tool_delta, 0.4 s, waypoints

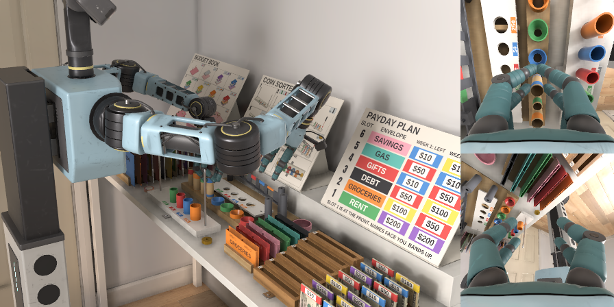R 110 537 1414, -40 91 13, -32 0 -95, 60, tips 19 -38 131, 19 38 131, -19 38 131, -19 -38 131. L -53 694 1726, 14 96 -22, -85 0 -52, 0, tips 19 6 131, 19 -7 131, -19 -18 131, -19 18 131. Base. Camera 788, 0 34 94, 100 0 0

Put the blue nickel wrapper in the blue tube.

R499500500500500501501t500499500i500500500m500500500r500499500 L503501489500499499500t500496499i500505498m500506498r500494498 B500500500
